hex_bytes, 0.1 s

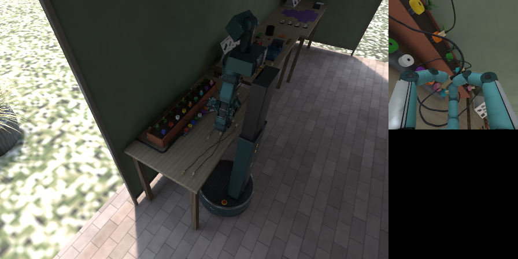R 107 1178 1403, -67 23 70, 49 -56 66, 8, tips 0 -19 138, 7 4 135, -9 5 135. Base. Camera 2154, -1 73 68, 100 1 0

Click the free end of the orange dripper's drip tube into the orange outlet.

7A186481C77E868929FFF8008197E77ED7F37E78137F37E7800800800
